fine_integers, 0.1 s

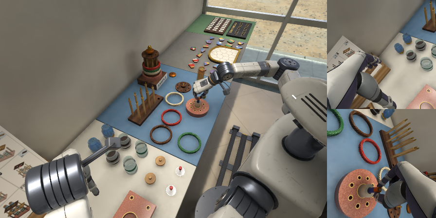R 522 -193 99, 21 -15 -97, 56 83 0, 5, tips 15 29 124, 16 53 125, 6 45 63, -10 43 56, -22 41 51. L 411 471 330, 0 0 -100, -100 0 0, 96, tips 15 12 123, 21 -106 124, 4 -106 125, -13 -107 122, -28 -104 102. Base. Camera 122 426 792, 51 -44 -74, -68 -73 -3
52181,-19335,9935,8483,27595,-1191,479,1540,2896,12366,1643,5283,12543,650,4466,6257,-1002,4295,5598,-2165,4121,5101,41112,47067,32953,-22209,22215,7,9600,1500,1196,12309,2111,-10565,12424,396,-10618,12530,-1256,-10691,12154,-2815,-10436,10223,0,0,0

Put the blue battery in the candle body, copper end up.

52181,-19333,9335,8484,27595,-1176,0,1596,3707,12184,1796,4340,12186,647,4467,6246,-1015,4323,5577,-2108,4081,5137,41109,47074,32936,-22206,22218,5,9600,1500,1196,12309,2111,-10564,12424,396,-10618,12530,-1256,-10691,12154,-2815,-10436,10223,-3,10,-1
